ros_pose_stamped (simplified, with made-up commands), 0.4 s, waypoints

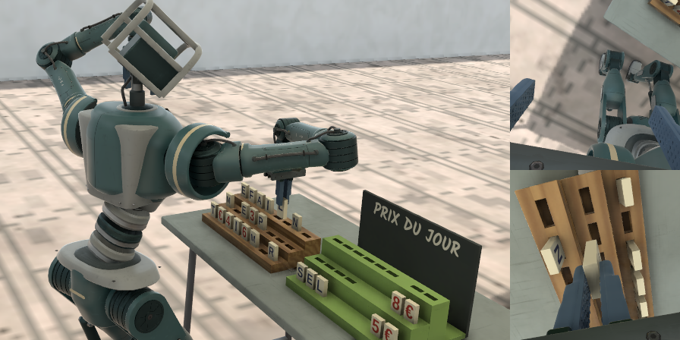R 390 -195 173, 0 2 -100, -95 31 1, 11. L 269 278 433, 1 0 -100, 0 -100 0, 110. Base. Camera -1053 -1325 846, 72 62 -31, 66 -75 4
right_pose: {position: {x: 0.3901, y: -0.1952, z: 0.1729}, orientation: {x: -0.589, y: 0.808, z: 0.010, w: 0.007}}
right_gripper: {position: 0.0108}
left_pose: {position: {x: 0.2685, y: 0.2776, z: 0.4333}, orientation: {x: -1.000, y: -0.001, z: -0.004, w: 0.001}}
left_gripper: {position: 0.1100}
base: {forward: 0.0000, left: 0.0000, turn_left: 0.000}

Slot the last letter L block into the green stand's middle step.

right_pose: {position: {x: 0.3441, y: -0.3383, z: 0.1683}, orientation: {x: -0.589, y: 0.808, z: 0.010, w: 0.005}}
right_gripper: {position: 0.0000}
left_pose: {position: {x: 0.2684, y: 0.2774, z: 0.4337}, orientation: {x: -1.000, y: -0.001, z: -0.004, w: 0.002}}
base: {forward: -0.0001, left: 0.0001, turn_left: 0.000}
